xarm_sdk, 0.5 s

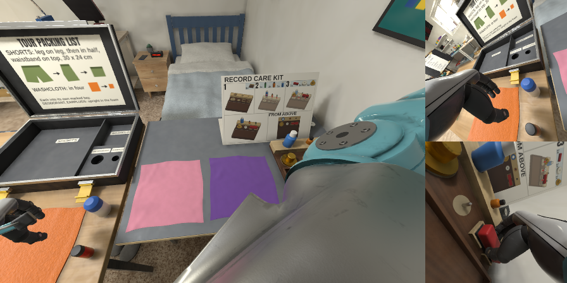R 42 -688 46, -34 -39 -86, 77 -64 -1, 27, tips 15 27 124, 21 68 125, 4 69 125. L 479 161 166, 0 -1 -100, -100 0 0, 40, tips 15 -19 124, 21 -74 125, 4 -74 125. Base. Head -46 49. Camera 130 -56 560, 46 -47 -75, -72 -70 0
right.set_servo_cartesian([42.2, -688.3, 45.6, -179.1, 31.2, 51.0])
right.set_gripper_position(238)
right.move_thumb(15.2, 26.6, 123.6)
right.move_index(21.1, 68.4, 124.9)
right.move_middle(4.0, 68.7, 124.6)
left.set_servo_cartesian([478.7, 160.7, 165.8, 179.8, -0.4, -90.0])
left.set_gripper_position(353)
left.move_thumb(15.2, -19.2, 124.2)
left.move_index(21.2, -74.0, 125.0)
left.move_middle(4.1, -74.3, 125.0)
base.move(0.0, 0.0, 0.0)
head.move(-45.7, 48.6)

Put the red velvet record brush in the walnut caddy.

right.set_servo_cartesian([42.2, -688.4, 43.3, -179.1, 31.2, 51.0])
right.set_gripper_position(261)
right.move_thumb(15.2, 24.9, 123.7)
right.move_index(21.2, 70.1, 125.0)
right.move_middle(4.0, 70.4, 124.7)
left.set_gripper_position(351)
left.move_thumb(15.3, -18.7, 124.2)
left.move_index(21.2, -74.1, 124.9)
left.move_middle(4.1, -73.6, 124.9)
